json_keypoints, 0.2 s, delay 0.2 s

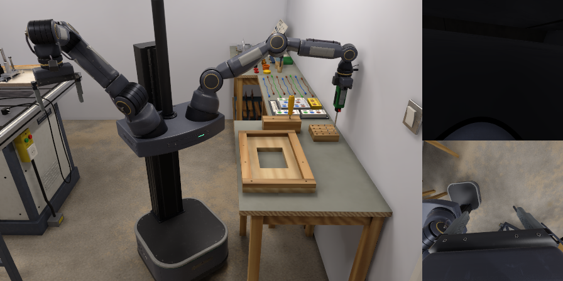R 206 -482 402, 0 0 -100, 0 -100 0, 110. L 440 675 204, 0 0 -100, 82 -57 0, 42. Base. Camera 1305 -619 810, -73 47 -49, 56 83 -2
{"right": {"points": [206.3, -482.3, 521.9, 206.1, -417.4, 401.9, 206.1, -547.4, 402.0]}, "left": {"points": [440.5, 675.1, 324.0, 465.5, 657.6, 203.9, 414.6, 692.7, 204.1]}, "base": [0.0, 0.0, 0.000]}

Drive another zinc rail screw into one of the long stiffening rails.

{"right": {"points": [206.1, -482.8, 521.5, 206.0, -417.8, 401.5, 206.0, -547.8, 401.5]}, "left": {"points": [440.5, 674.4, 320.6, 461.6, 660.1, 200.5, 418.8, 689.5, 200.7]}, "base": [0.1, -0.1, 0.000]}
